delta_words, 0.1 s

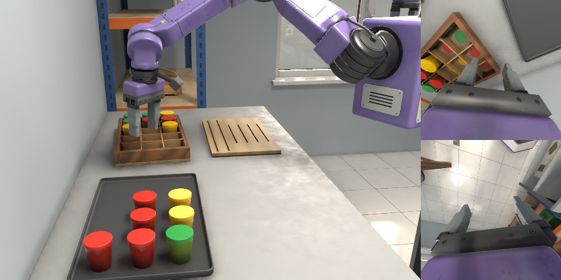R 709 124 1521, 0 100 0, -85 0 -53, 94. L -170 313 948, -9 99 6, -57 0 -82, 56. Base. Camera 425, 0 35 94, 100 1 0

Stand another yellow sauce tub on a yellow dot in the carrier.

R right 0 L right 32 down 1 near 74 tipnear 2 tipright 2 B500500500
